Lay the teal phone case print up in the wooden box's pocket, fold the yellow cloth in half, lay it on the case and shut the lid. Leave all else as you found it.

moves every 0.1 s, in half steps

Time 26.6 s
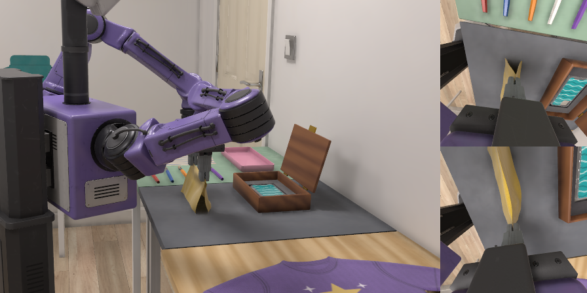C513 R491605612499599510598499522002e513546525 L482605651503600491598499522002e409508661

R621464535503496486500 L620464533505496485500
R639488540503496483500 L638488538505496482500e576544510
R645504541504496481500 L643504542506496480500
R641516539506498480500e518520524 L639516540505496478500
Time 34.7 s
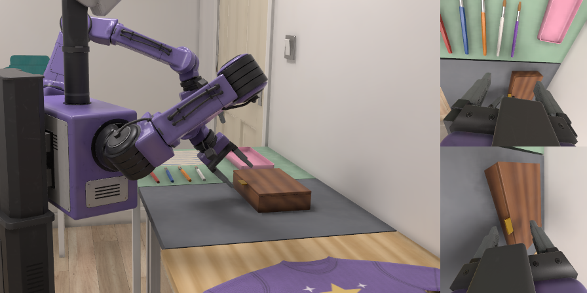C513 R517608640570570518567428517082e511531563 L493585686536593499591466524094e392510685

R436398483500500500512e459446470
R450408485e461452470
R461428488e470462477
R477454494
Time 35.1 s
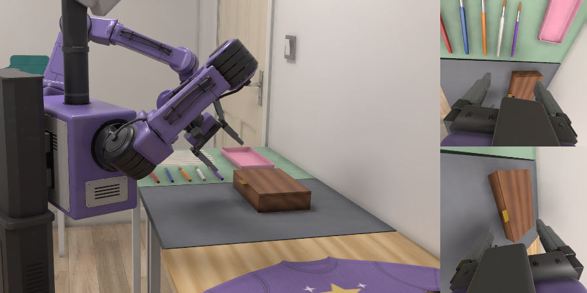C513 R508595638570569518567428517094e506524559 L493585686536593499591466524094e392510685

R488476496
hold
hold
hold
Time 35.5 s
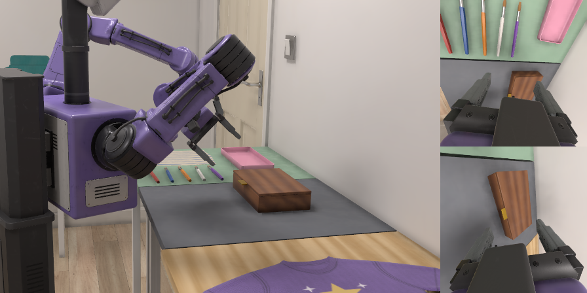C513 R506591637570570518567428517094e504522558 L493585686536593499591466524094e392509685

hold
hold
hold
hold
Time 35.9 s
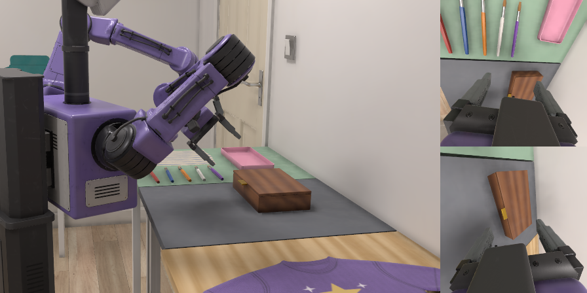C513 R506591637570570518567428517094e504522558 L493585686536593499591466524094e392509685

hold
hold
hold
hold
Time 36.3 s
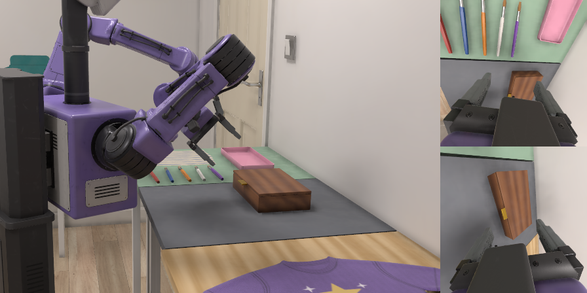C513 R506591637570570518567428517094e504522558 L493584686536593499591466524094e392509685

done
